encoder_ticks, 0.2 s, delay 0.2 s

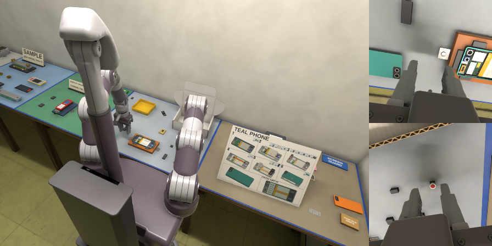R joints -15 55 7 77 0 41 15, 538 -60 45, 1 0 -100, 0 -100 0, 31. L joints 20 21 35 97 0 26 -20, 398 314 70, 0 0 -100, 0 -100 0, 40. Torso joints 713. Base. Camera -365 -323 1008, 70 25 -67, 40 -91 8
1877,2674,2126,2921,2050,2514,2218,31,2280,2290,2447,3157,2050,2349,1817,40,713,0,0,2048

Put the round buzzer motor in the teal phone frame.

1881,2690,2131,2914,2050,2500,2213,31,2280,2290,2447,3156,2050,2349,1817,40,713,0,0,2048
